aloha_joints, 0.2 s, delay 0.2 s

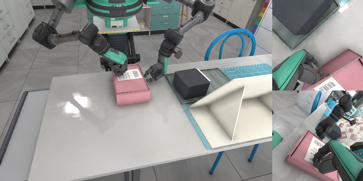R joints 54 33 -44 102 77 -81 -39, 477 -47 829, 1 -1 -100, 4 100 -1, 0, tips 14 38 123, 22 44 123, 6 44 122, -10 41 60, -22 41 55. L joints 75 53 -79 106 86 -69 139, 480 86 789, 0 -85 -53, 1 -53 85, 4, tips 16 -35 123, 15 -65 126, 7 -43 74, -10 -40 66, -21 -39 59. Torso joints 189. Base. Camera 1125 -107 1284, -74 16 -65, 20 98 2
[1.307, 0.926, -1.375, 1.852, 1.506, -1.198, 2.431, 0.04, 0.016, -0.035, 0.123, 0.015, -0.065, 0.126, 0.007, -0.043, 0.074, -0.010, -0.040, 0.066, -0.021, -0.039, 0.059, 0.951, 0.578, -0.776, 1.783, 1.349, -1.412, -0.674, 0.00, 0.014, 0.038, 0.123, 0.022, 0.044, 0.123, 0.006, 0.044, 0.122, -0.010, 0.041, 0.060, -0.022, 0.041, 0.055, 0.189, 0.000, 0.000, 0.000]

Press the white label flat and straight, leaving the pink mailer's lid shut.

[1.307, 0.919, -1.375, 1.847, 1.509, -1.198, 2.429, 0.13, 0.015, -0.025, 0.125, 0.015, -0.064, 0.126, 0.007, -0.042, 0.073, -0.010, -0.040, 0.065, -0.022, -0.040, 0.059, 0.971, 0.496, -0.822, 1.741, 1.302, -1.390, -0.641, 0.00, 0.022, 0.083, 0.096, 0.018, 0.030, 0.114, 0.004, 0.029, 0.112, -0.010, 0.043, 0.056, -0.022, 0.042, 0.052, 0.189, 0.000, 0.000, 0.000]
